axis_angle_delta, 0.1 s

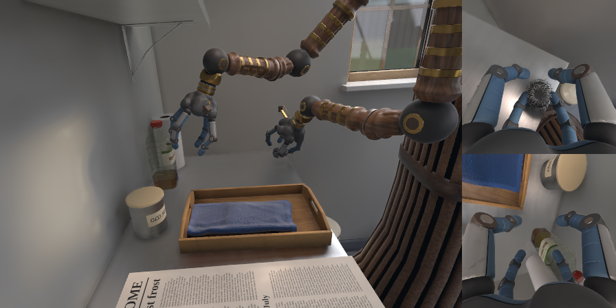R 741 130 210, 37 19 -91, 89 -34 30, 100, tips 0 -60 179, 60 0 179, 0 60 179, -60 0 179. L 449 -233 66, 44 -47 -76, -15 -88 46, 63, tips 0 40 179, 39 0 179, 0 -43 180, -44 1 181. Camera 403 911 504, 22 -90 -38, -98 -21 -6

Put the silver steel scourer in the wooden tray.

right position: 0.0 0.0 0.0; gripper: 10.0; thumb: 0.0 0.0 0.0; index: 0.0 0.0 0.0; middle: 0.0 0.0 0.0; ring: 0.0 0.0 0.0
left position: 0.1 -0.1 3.0; rotation: 0.93 0.30 0.21 0.1; gripper: 6.2; thumb: 0.0 0.0 0.0; index: 0.1 0.0 0.0; middle: -0.2 0.2 0.0; ring: 0.2 -0.3 -0.1
